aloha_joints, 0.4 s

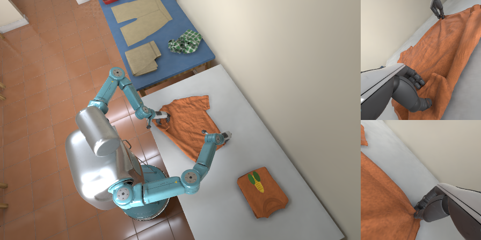R joints 91 20 -101 61 -121 47 -126, 696 -142 817, 0 0 -100, 100 5 0, 0, tips 14 40 125, 22 49 125, 7 52 126. L joints 96 52 -117 136 29 -72 97, 420 184 817, -3 0 -100, -100 6 3, 38, tips 15 -20 124, 21 -72 125, 4 -73 125. Torso joints 243. Base. Camera 347 -535 2118, 12 46 -88, 87 -47 -12
[1.684, 0.915, -2.039, 2.374, 0.498, -1.259, 1.691, 0.39, 0.015, -0.020, 0.124, 0.021, -0.072, 0.125, 0.004, -0.073, 0.125, 1.597, 0.355, -1.760, 1.063, -2.115, 0.826, -2.194, 0.00, 0.014, 0.040, 0.125, 0.022, 0.049, 0.125, 0.007, 0.052, 0.126, 0.243, 0.000, 0.000, 0.000]

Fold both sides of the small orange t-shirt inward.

[1.685, 0.916, -2.036, 2.374, 0.505, -1.259, 1.687, 0.39, 0.016, -0.021, 0.125, 0.020, -0.073, 0.125, 0.005, -0.073, 0.126, 1.598, 0.356, -1.760, 1.066, -2.116, 0.828, -2.193, 0.00, 0.020, 0.080, 0.103, 0.017, 0.023, 0.111, 0.005, 0.038, 0.118, 0.243, 0.000, 0.000, 0.000]
